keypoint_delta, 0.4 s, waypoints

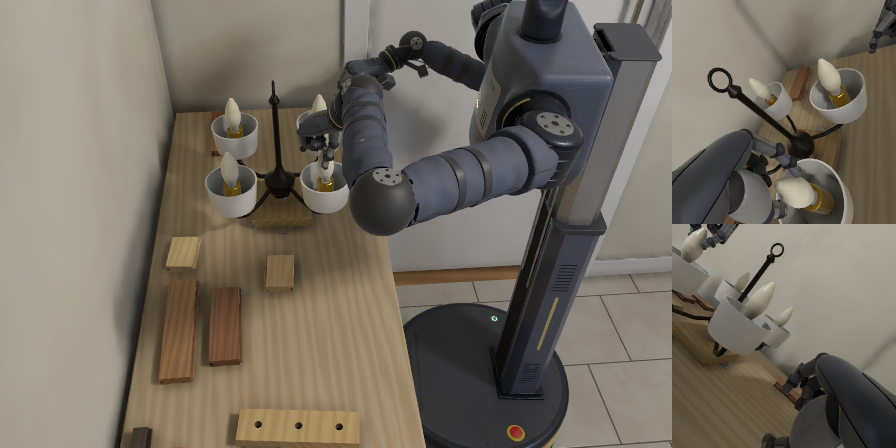R 32 932 1418, -48 85 -23, -77 -53 -36, 32, tips 15 14 124, 15 79 126, 6 44 74, -10 40 66, -21 39 60. L -21 830 1067, 0 100 0, 77 -1 -64, 5, tips -3 -32 124, 32 -59 126, 7 -45 70, -10 -42 61, -21 -41 56. Base. Camera 1894, 0 69 72, 100 0 0

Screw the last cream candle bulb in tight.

R500500500t500500500i500500500m500500500r500500500l500500500 L500500500512500490488501510t515511500i485490500m500500500r500500500l500500500 B500500500
